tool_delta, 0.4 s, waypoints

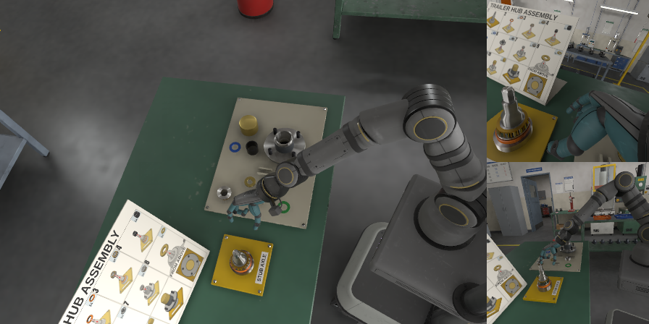R -139 983 343, -19 85 -49, -93 0 36, 37, tips 12 5 104, 13 74 105, 5 37 62. Base. Camera 1059, -12 88 47, 99 14 0

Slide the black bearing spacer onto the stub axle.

R350541399482501528501t500500500i500500500m500500500 B500500500
